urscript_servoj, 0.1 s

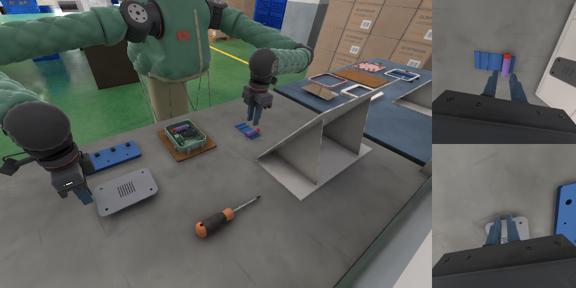R joints 38 88 -42 102 87 -86 -66, 622 -703 57, 0 0 -100, -98 17 0, 13. L joints 75 15 -76 101 77 -101 158, 690 -136 70, 0 0 -100, 97 -26 0, 26. Torso joints 574. Camera 1042 -679 473, -54 54 -64, 69 72 3
servoj([0.6610, 1.5319, -0.7286, 1.7869, 1.5211, -1.5019, -1.1533]) # right
rq_move(226) # right
servoj([1.3016, 0.2695, -1.3341, 1.7688, 1.3380, -1.7683, 2.7523]) # left
rq_move(196) # left
set_torso([0.574])

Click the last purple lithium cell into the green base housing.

servoj([1.2844, 0.2769, -1.3388, 1.7634, 1.3102, -1.7614, 2.8190]) # left
